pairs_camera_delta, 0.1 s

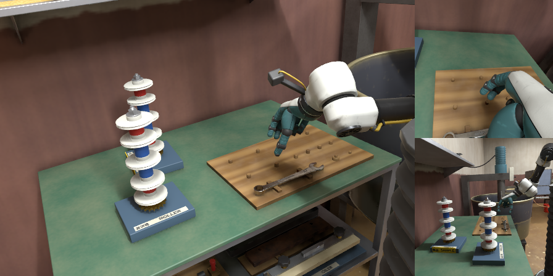R 165 8 828, -31 83 47, 7 -47 88, 70, tips 15 4 124, 24 89 125, 6 89 125, -10 40 66, -21 39 60. Base. Camera 544, -10 -88 -46

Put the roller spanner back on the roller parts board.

position x=-12 y=-16 z=-14 rotation rx=+1.1 ry=+2.3 rz=+8.5 thumb thumb_x=+0 thumb_y=+0 thumb_z=+0 index index_x=+0 index_y=+0 index_z=+0 middle middle_x=+0 middle_y=+0 middle_z=+0 ring ring_x=+0 ring_y=+0 ring_z=+0 little little_x=+0 little_y=+0 little_z=+0 | base forward=+0 left=+0 turn_left=+0.0
